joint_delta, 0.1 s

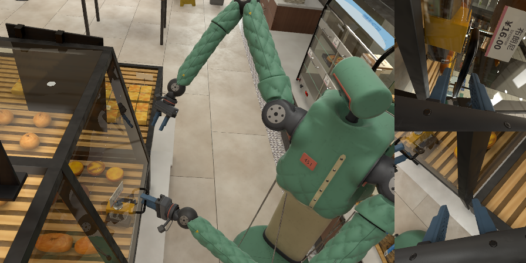R joints 34 135 -78 130 -20 9 -68, 350 -712 1036, 61 8 -78, 13 -99 0, 40. L joints 42 -1 -77 91 1 -18 -49, 608 -489 910, 34 -94 -6, 5 -5 100, 32. Torso joints 715. Camera 1068 126 2019, -57 -47 -67, -70 71 10

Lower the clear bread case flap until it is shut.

R500501500501500500500500 L499517500521501496501500
